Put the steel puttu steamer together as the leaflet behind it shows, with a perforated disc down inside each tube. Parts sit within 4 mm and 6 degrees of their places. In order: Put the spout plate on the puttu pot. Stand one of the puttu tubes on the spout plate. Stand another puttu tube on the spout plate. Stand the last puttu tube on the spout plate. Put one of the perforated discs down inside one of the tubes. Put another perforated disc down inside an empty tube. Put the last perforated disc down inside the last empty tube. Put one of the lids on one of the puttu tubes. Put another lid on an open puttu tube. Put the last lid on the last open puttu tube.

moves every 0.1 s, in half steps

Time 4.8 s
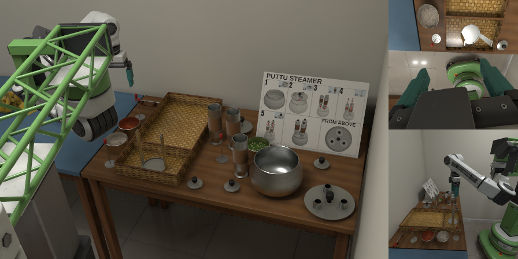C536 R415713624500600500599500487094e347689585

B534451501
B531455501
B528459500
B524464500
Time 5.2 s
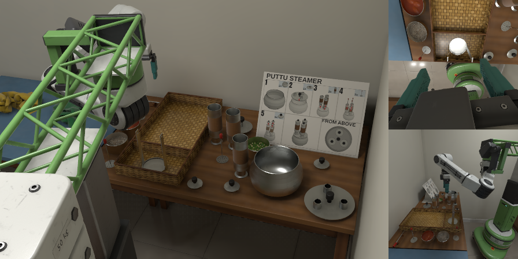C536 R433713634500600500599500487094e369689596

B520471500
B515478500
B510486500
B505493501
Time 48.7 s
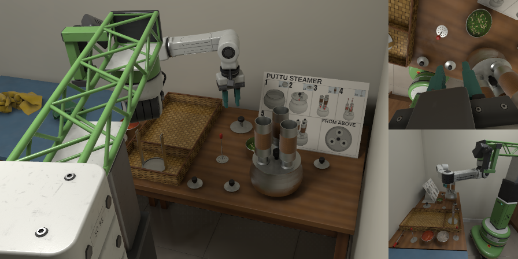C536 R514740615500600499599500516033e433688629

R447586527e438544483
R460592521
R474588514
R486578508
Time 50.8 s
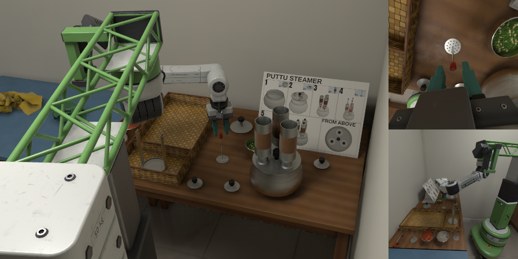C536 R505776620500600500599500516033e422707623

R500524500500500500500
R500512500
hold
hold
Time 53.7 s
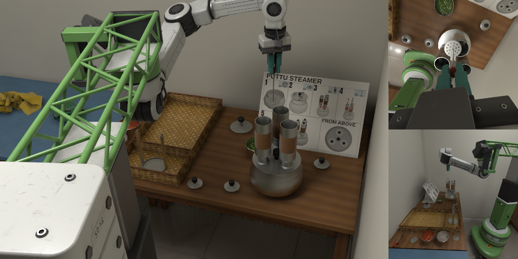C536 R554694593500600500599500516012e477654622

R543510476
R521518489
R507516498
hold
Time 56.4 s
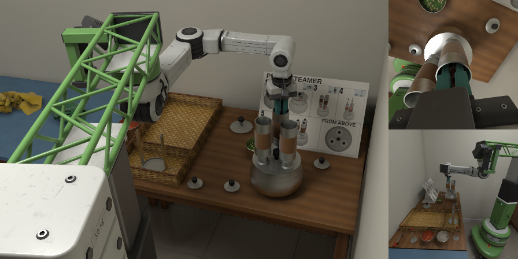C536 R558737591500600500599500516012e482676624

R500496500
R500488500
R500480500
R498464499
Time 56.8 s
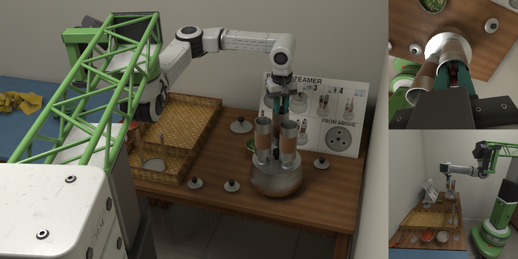C536 R558734591500600500599500516020e482675624

R499452497
R501444498
R500446500e501464496
R500458500
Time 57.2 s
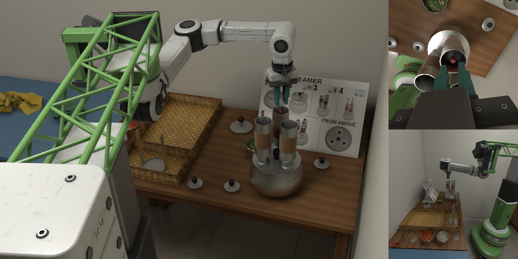C536 R558722591500600500599500516020e482669623

R500472500
R500488500
hold
hold
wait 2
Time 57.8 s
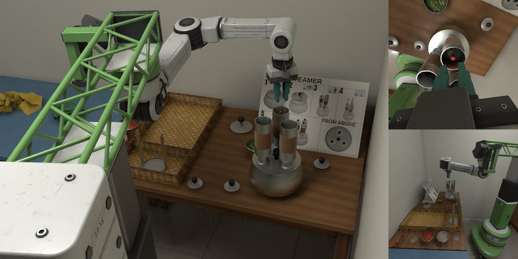C536 R558720591500600500599500516020e482667623

B501504500
B504515500
B508530500
B511542500
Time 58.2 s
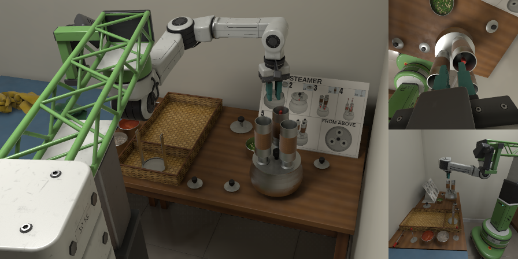C536 R549720595500600500599500516020e476667626

B513549500
B513550500
B512546500
B510536500
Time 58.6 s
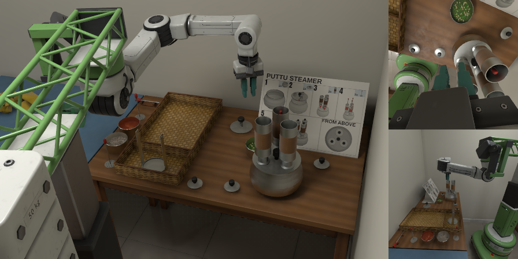C536 R531720602500600500599500516020e455667634

B506522500
hold
hold
hold
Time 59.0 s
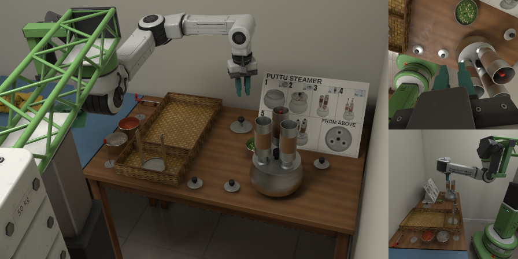C536 R526720604500600500599500516020e450667636

hold
hold
hold
R481504516500500500513
R459512536
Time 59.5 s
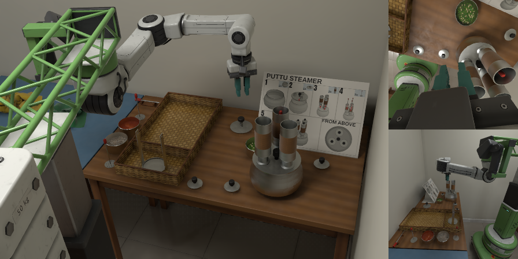C536 R526720604500600500599500516020e449667637

R436520555
R426524566e411512526
R417524573
R417526573
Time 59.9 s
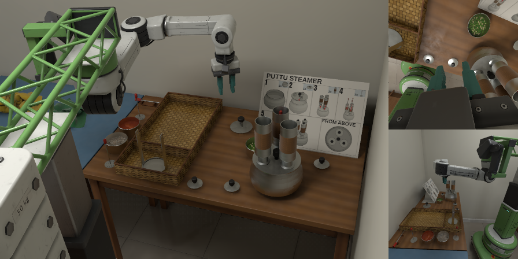C536 R510725619500600500599500516033e431671642

R417528573
R417526573e402512506
R417526573
R416526575
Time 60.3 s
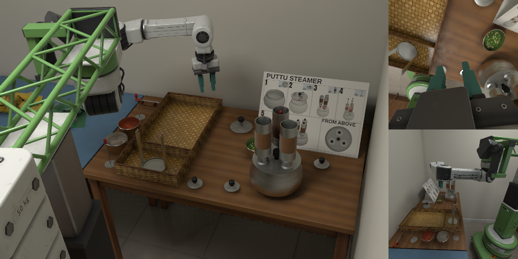C536 R492731634500600500599500516033e410674644

R416526575
R417526573e415512487
R417526573
R417526573
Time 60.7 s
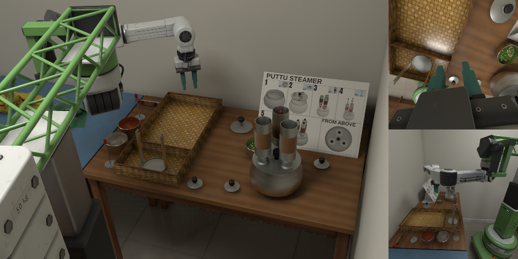C536 R474737650500600500599500516033e392678641

R417528573
R417526573e441512480
R417526573e448506480
R417524573
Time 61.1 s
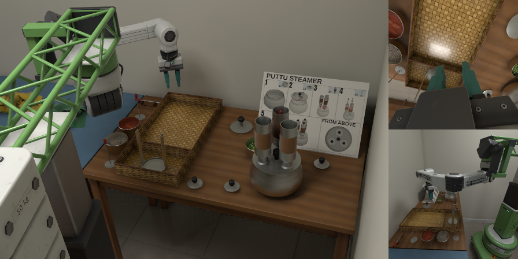C536 R457743666500600500599500516033e379681637

R417524573
R417526573
R417528573e473514486
R416526575e479510488
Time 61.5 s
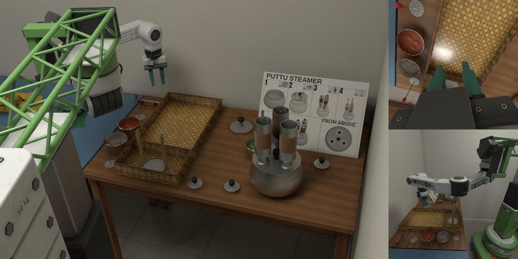C536 R441748680500600500599500516033e372685633

R417526573e488508493
R417526573
R419530572
R423536569
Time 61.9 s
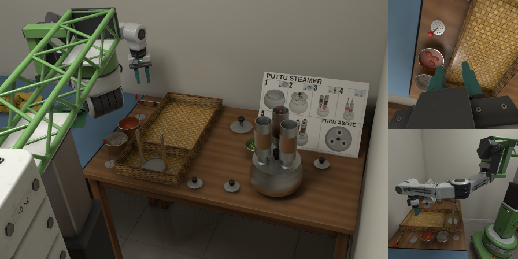C536 R421754697500600499599500516033e371688632

R435548559
R451554546
R474550524
R493538508e511514504
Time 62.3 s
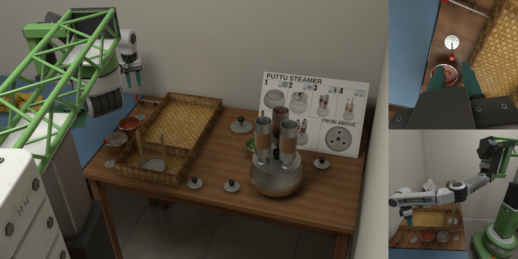C536 R410765707500600499599500516033e375694634

R502520501
R502506501
hold
hold
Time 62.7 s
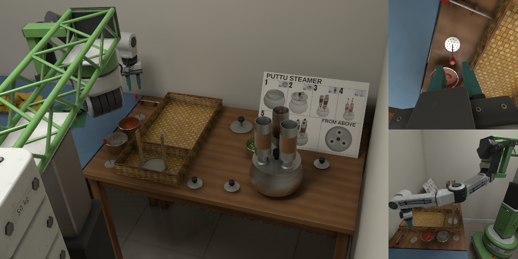C536 R410768707500600500599500516033e375695634

R500514500
R498532499
R499544497
R500542500500500500467
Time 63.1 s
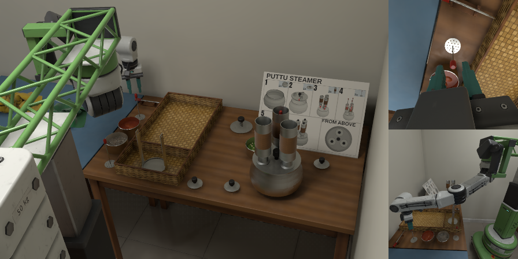C536 R410773707500600500599500516033e376698634

R500536500
R498524499
R498512499
hold
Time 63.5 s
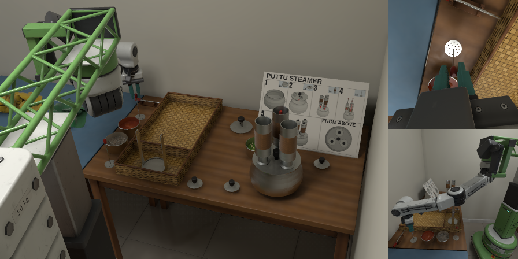C536 R410779707500600500599500516015e378701633

hold
hold
hold
hold
R501472498
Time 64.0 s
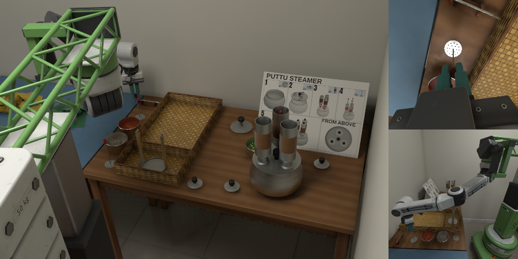C536 R410779707500600500599500516012e378701633

R504444495
R515418484e472450496
R530408471
R545408455
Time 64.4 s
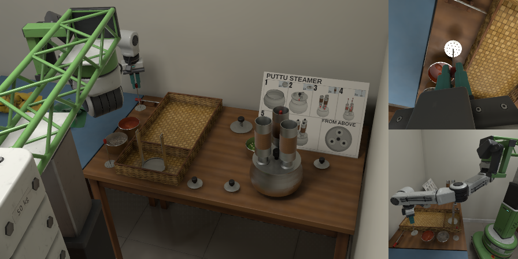C536 R414761703500600500599500516012e373692633

R558420443
R563432434
R569440430e489464496
R572448427e499468502
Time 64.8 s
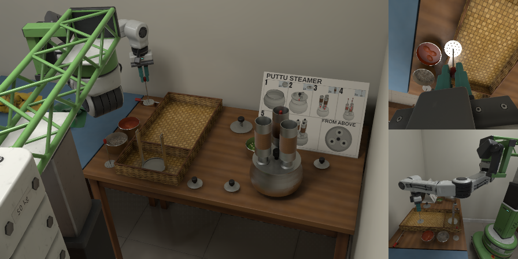C536 R428747689500600500599500516012e369685631

R576456424e505474504
R578460425e512476509
R578460423
R578460423
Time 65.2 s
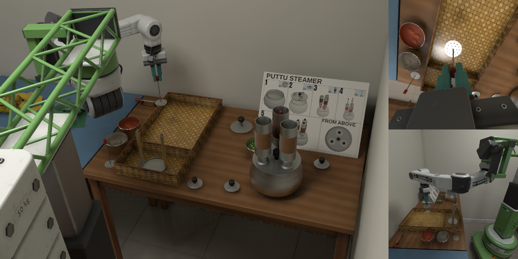C536 R444739673500600500599500516012e371679633

R578460425
R578460425
R578460425e544472519
R576460422
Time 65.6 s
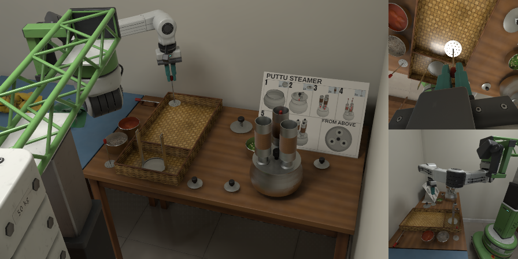C536 R460730657500600500599500516012e379675637

R576460422
R576462424
R576460424e568474517
R576460424e578468514
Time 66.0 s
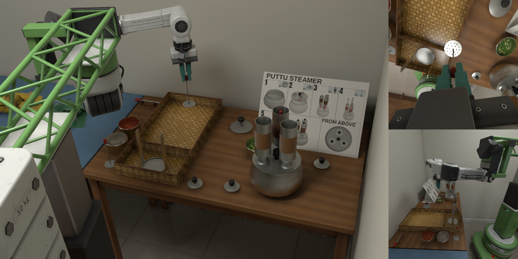C536 R476722640500600500599500516012e392669641

R578460423e583470512
R578460425e584472508
R576460424e588472503
R576460424e588472499
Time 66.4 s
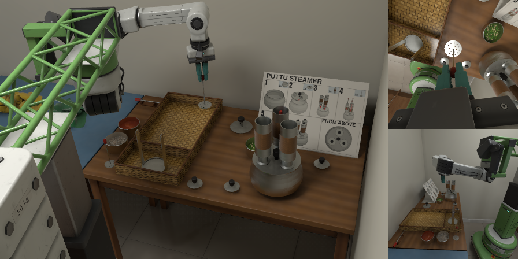C536 R491715626500600500599500516012e410663642

R576462422e595472493
R576462424e595470487
R576460424
R576460424
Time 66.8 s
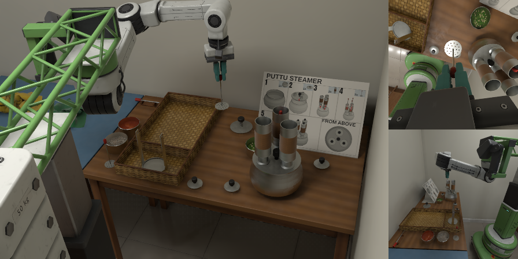C536 R509706608500600500599500516012e431657640

R578460425
R576460424
R576460422e592470455
R576462422e590470448
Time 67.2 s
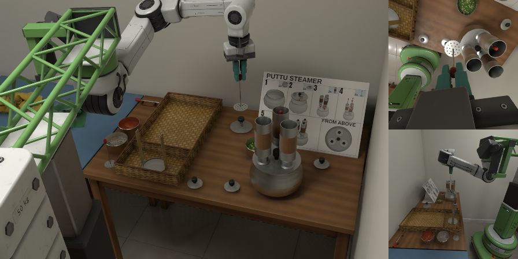C536 R523698594500600500599500516012e451651632

R576466424e587478445
R571480431e580488447
R561494440
R541512460
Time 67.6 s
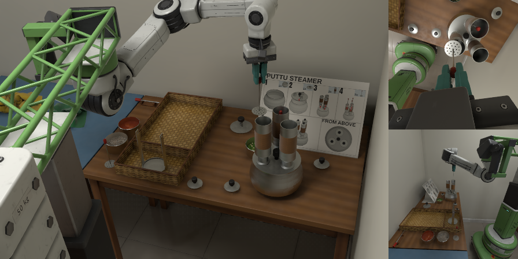C536 R538694579499600500599501516012e468648621

R520522480
R507518494
hold
hold
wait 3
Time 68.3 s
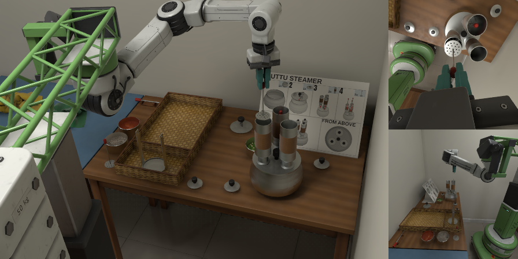C536 R541697576500600500599500516012e471650619

hold
R498500499
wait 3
R501510503
R503522503
R504528501
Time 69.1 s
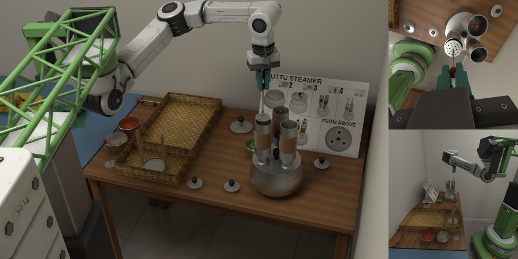C536 R541699577500600500599500516012e471652620

R502528501
R500538500
R500552500e499524508
R500572500e501532509
